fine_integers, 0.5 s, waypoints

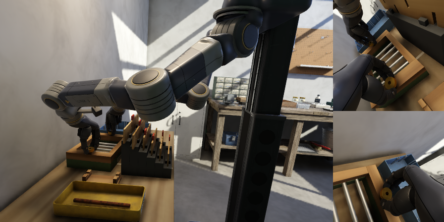R 535 -24 78, 0 1 -100, 63 -78 -1, 21, tips 14 28 124, 24 65 125, 5 64 125, -10 42 56, -22 42 51. L 535 177 78, 1 0 -100, 11 99 0, 21, tips 15 -29 124, 24 -65 126, 6 -64 125, -10 -42 56, -22 -42 51. Base. Camera 209 765 369, 9 -97 -21, -99 -10 7
53491,-2367,7789,-29549,-10379,-6,2103,1446,2850,12443,2423,6533,12516,539,6373,12513,-1033,4215,5619,-2207,4197,5087,53504,17741,7800,1713,31287,66,2092,1483,-2867,12398,2362,-6475,12578,590,-6442,12548,-967,-4214,5601,-2179,-4169,5079,0,0,0

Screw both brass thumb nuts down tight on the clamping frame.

53601,-2264,7924,-30793,-6167,90,625,1744,4359,12040,2287,5887,12355,546,5730,12273,-1007,4197,5646,-2170,4198,5069,53459,17761,7901,6141,30787,-64,606,1554,-4045,12093,2224,-5647,12352,592,-5713,12290,-1061,-4187,5584,-2144,-4171,5069,7,14,2
